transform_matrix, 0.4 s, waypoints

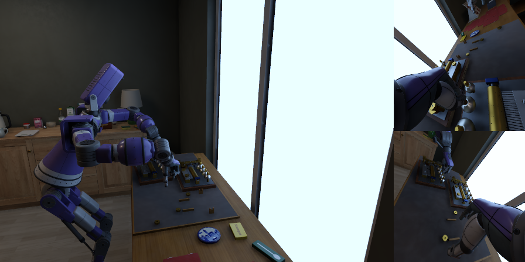R 469 -430 206, 0 0 -100, 54 84 0, 47, tips 15 4 124, 15 89 126, 7 43 74, -10 40 66. L 492 35 111, 1 0 -100, -63 77 -1, 0, tips 15 -42 123, 23 -48 125, 6 -48 124, -10 -41 61. Base. Camera 317 -1503 748, 25 93 -27, 97 -26 0
right matrix: -0.841 0.541 0.004 0.469 0.541 0.841 -0.004 -0.430 -0.006 -0.001 -1.000 0.206; gripper: 0.047; thumb: 0.015 0.004 0.124; index: 0.015 0.089 0.126; middle: 0.007 0.043 0.074; ring: -0.010 0.040 0.066
left matrix: -0.775 -0.632 0.011 0.492 -0.632 0.775 -0.001 0.035 -0.008 -0.008 -1.000 0.111; gripper: 0.000; thumb: 0.015 -0.042 0.123; index: 0.023 -0.048 0.125; middle: 0.006 -0.048 0.124; ring: -0.010 -0.041 0.061
base: 0.000 0.000 0.000

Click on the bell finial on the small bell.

right matrix: -0.841 0.541 0.003 0.471 0.541 0.841 -0.004 -0.431 -0.005 -0.001 -1.000 0.205; thumb: 0.015 0.005 0.124; index: 0.015 0.090 0.126
left matrix: -0.732 -0.681 0.001 0.493 -0.681 0.732 0.002 0.017 -0.002 0.001 -1.000 0.132; thumb: 0.017 -0.057 0.118; index: 0.021 -0.043 0.123; middle: 0.005 -0.043 0.121; ring: -0.010 -0.042 0.059
